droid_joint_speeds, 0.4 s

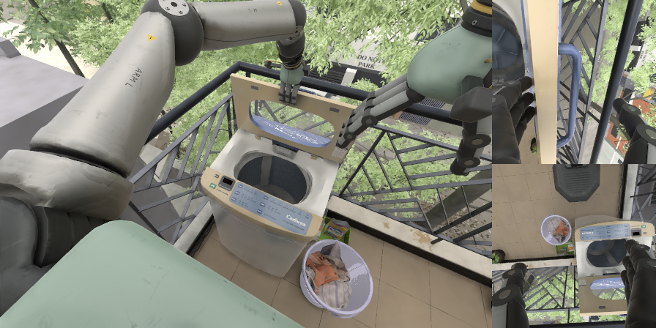R joints 154 19 -113 108 -70 57 87, 406 -63 1402, 0 0 -100, 0 100 0, 126, tips 0 -75 145, 23 74 147, 0 74 147, -23 74 147. L joints 108 19 -119 55 -52 6 -47, 835 208 1207, 56 -2 -83, 83 0 56, 107, tips 0 63 145, 23 -62 147, 0 -62 147, -23 -62 147. Torso joints 888. Camera 121 36 1609, 56 30 -77, 47 -88 0

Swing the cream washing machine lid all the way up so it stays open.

[0.01, 0.01, 0.01, 0.02, 0.00, 0.00, 0.01, 0.00, 0.000, 0.000, 0.000, 0.000, 0.000, 0.000, 0.000, 0.000, 0.000, 0.000, 0.000, 0.000, -0.08, 0.07, -0.01, 0.07, 0.48, -0.43, -0.02, 0.20, 0.000, 0.000, 0.000, 0.000, 0.003, 0.001, 0.000, 0.003, 0.001, 0.000, 0.000, 0.000, 0.000]
